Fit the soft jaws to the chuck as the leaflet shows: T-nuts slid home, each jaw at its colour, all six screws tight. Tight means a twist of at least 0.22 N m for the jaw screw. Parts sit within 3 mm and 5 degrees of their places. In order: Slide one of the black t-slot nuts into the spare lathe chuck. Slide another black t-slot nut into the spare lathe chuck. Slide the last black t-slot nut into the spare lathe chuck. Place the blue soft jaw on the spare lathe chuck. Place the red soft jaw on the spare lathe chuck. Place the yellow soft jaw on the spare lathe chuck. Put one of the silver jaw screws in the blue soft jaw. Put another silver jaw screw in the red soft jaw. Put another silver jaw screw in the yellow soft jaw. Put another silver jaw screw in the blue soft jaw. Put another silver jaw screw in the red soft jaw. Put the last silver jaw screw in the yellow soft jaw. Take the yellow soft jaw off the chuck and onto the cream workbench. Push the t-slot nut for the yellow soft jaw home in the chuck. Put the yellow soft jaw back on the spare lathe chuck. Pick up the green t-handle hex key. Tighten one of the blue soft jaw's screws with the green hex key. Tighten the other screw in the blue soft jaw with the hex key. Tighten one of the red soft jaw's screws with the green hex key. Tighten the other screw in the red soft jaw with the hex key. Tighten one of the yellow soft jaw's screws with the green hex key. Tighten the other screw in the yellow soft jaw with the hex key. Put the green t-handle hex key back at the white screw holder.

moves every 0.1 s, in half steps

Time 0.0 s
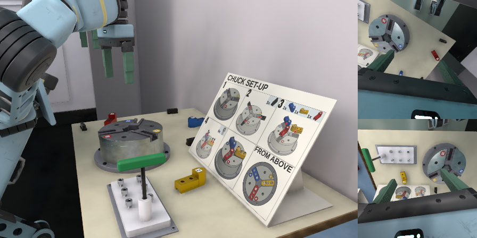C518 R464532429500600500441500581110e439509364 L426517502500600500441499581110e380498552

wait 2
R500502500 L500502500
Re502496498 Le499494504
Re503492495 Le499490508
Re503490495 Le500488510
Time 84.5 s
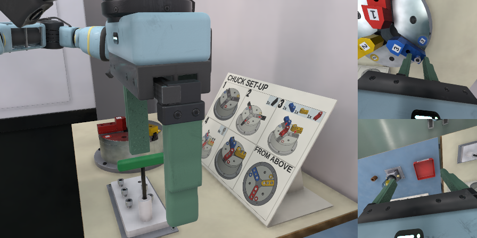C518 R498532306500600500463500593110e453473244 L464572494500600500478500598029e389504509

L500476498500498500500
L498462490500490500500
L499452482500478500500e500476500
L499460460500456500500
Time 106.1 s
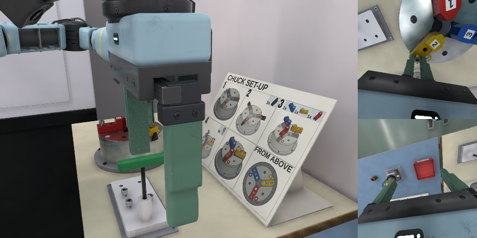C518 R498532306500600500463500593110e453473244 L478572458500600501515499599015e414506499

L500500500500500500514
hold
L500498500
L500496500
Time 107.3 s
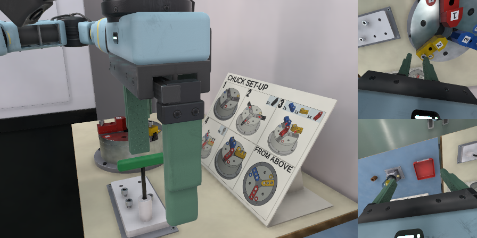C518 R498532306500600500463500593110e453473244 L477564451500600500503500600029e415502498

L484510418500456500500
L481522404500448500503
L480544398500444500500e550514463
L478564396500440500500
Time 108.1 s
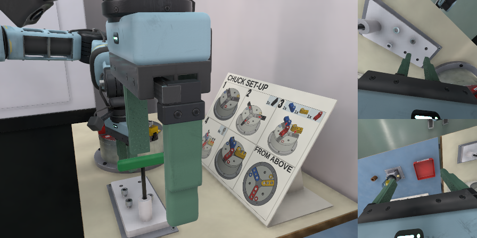C518 R498532306500600500463500593110e453473244 L468587409500600501430499571032e436514478

L489534447498470500500
L493520469498484500500
L496508487500492498500
hold
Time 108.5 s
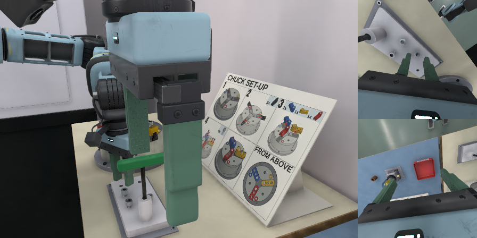C518 R498532306500600500463500593110e453473244 L467590403500600500421500562032e439519473

hold
L500500500
L500502500
L500510500
L500518500
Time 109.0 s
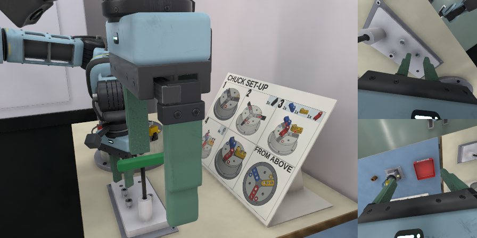C518 R498532306500600500463500593110e453473244 L466592402500600500422500562032e439519473

L502524500
L502526500
L500520500
L500514500
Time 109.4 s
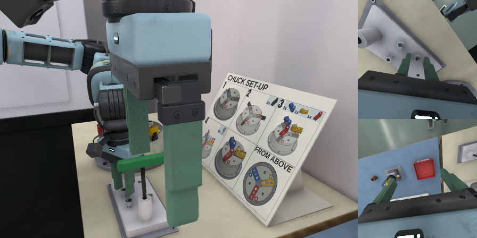C518 R498532306500600500463500593110e453473244 L467597402500600500422500562032e439522472

hold
L500502500
L500500500500500500493
hold
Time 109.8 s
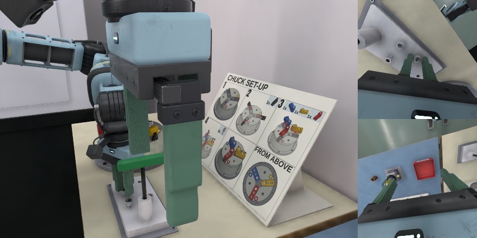C518 R498532306500600500463500593110e453473244 L467597402500600500422500562025e439523472

hold
hold
L500500500500500500475
hold
hold
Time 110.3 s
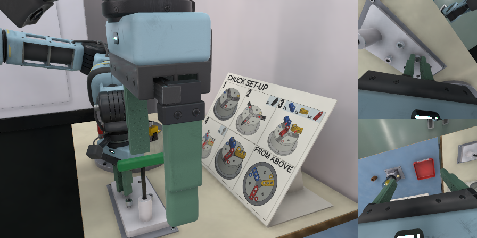C518 R498532306500600500463500593110e453473244 L467597402500600500422500562015e439523472

hold
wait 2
L500488500
L500470500
L500440502
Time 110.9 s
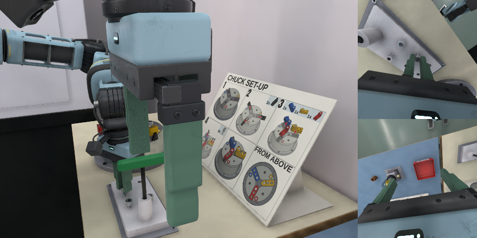C518 R498532306500600500463500593110e453473244 L467594402501600500422500562014e439521472

L499416508
L499398529500496502500
L495390554500492502500
L494396580500490500500e450434564
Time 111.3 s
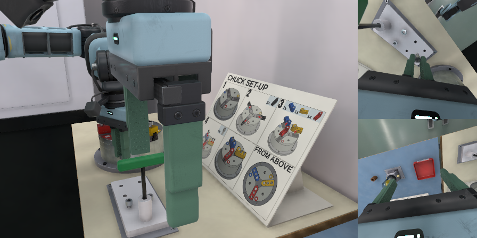C518 R498532306500600500463500593110e453473243 L467573409500600500420500560014e435509479

L494412603500486500500
L493440613500482502500
L494466617500478502500
L496486618500474500500
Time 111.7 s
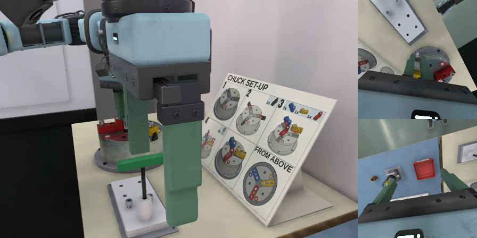C518 R498532306500600500463500593110e453473244 L465559433500600500413500548014e419501495

L496496618500472500500
L494500617500472500500e424500542
L494500617500472500500e427498535
L494498617500476500500e434502528
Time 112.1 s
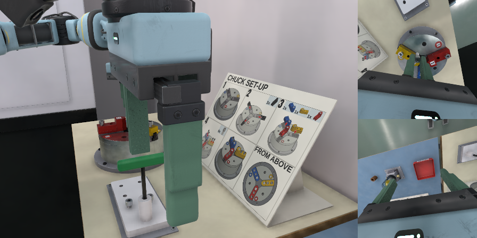C518 R498532306500600500463500593110e453473243 L464558459500600499404500528014e402501505

L494500615502480500500e441504521
L496500604502484500500e452502515
L497500590500488500500
L497502562
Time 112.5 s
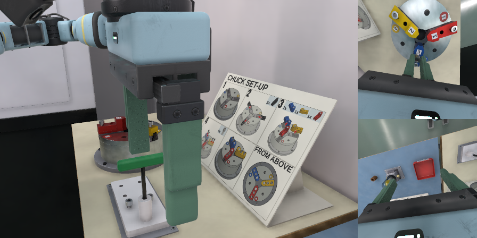C518 R498532306500600500463500593110e453473244 L463558482500600499401500516014e391502509

L498502535502496500500
L501510516
L501520504
L500522500
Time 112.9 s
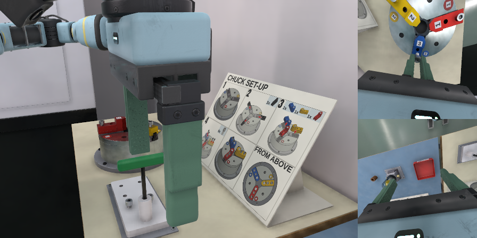C518 R498532306500600500463500593110e453473244 L463560487500600500401500514014e389503509

L500520500
hold
hold
hold
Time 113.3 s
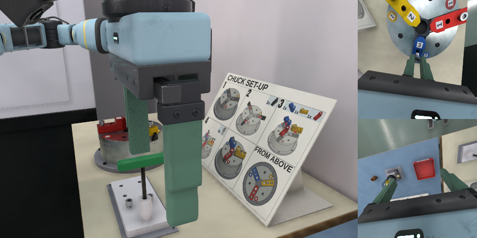C518 R498532306500600500463500593110e453473244 L463563487500600500401500514014e389504509

hold
L500512498
L500522498
L500524498
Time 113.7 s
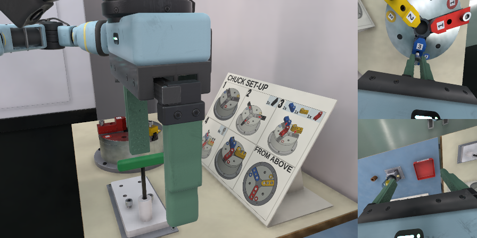C518 R498532306500600500463500593110e453473244 L463566487500600500401500514014e389505509

L500522500
L500522500
L500522500
L500520500
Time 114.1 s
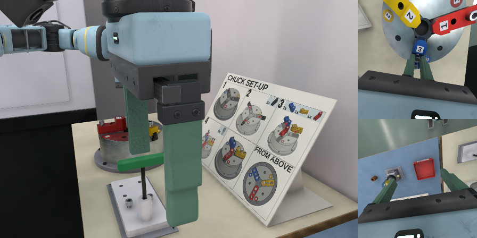C518 R498532306500600500463500593110e453473244 L463571487500600500401500514014e389507509

L500518500
L500510500
hold
hold
L500500500500500500514
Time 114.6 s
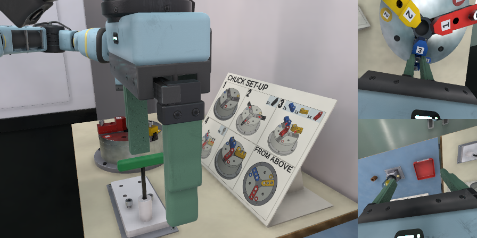C518 R498532306500600500463500593110e453473244 L463572487500600500401500514014e390508509

L500500500500500500515
hold
L500494500
L500482500
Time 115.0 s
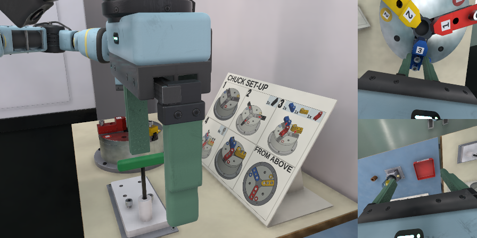C518 R498532306500600500463500593110e453473244 L463572487500600500401500514029e390508509

L500472498500502500500
L502468486498510500500
L503468469498520498500
L506480440499538496500e517488495
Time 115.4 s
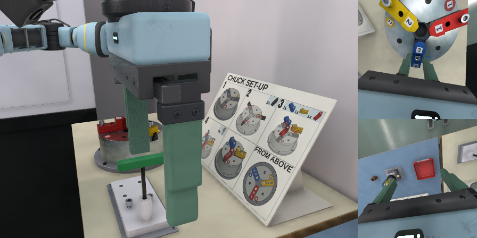C518 R498532306500600500463500593110e453473244 L463565483501600499402501522029e390506509

L509494411499556496500e531492493
L510500393499566494500e545498488
L512502382499572494500e554502482
L511504380499574492500e561502475
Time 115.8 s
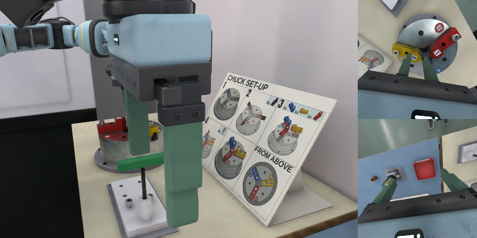C518 R498532306500600500463500593110e453473244 L465565461504600498424504565029e399505506

L511514380499574492500e566506470
L510532381501574492500e573516465
L511546380500574490503e576524456
L511558380500574490500
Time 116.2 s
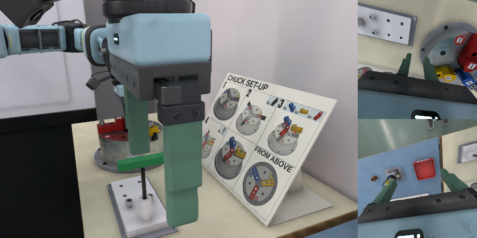C518 R498532306500600500463500593110e453473244 L468571434508599494473508596032e415508498

L511566380502574489500
L511564380504574489500
L512556382504572487500
L511544388504568487500
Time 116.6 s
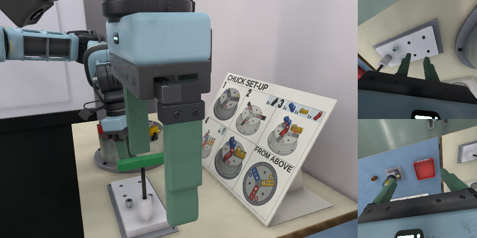C518 R498532306500600500463500593110e453473244 L470585407512599491530506595032e432516482

L507534403504560489500
L506522432503544491500
L505514459503526493500
L501506482502512498500
